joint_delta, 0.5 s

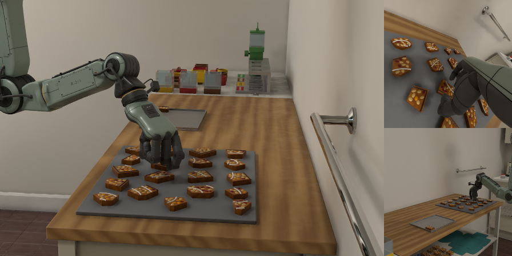R joints 32 -2 114 -14 -79 22, 466 -278 38, 0 1 -100, 56 -83 -1, 30, tips 22 22 129, 22 90 130, 8 53 89, -13 48 80. Torso joints 685. Base. Camera 331 -1644 513, 15 95 -26, 99 -15 1

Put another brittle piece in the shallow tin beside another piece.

R504503492494507500499t500500500i500500500m500500500r500500499 B500500500
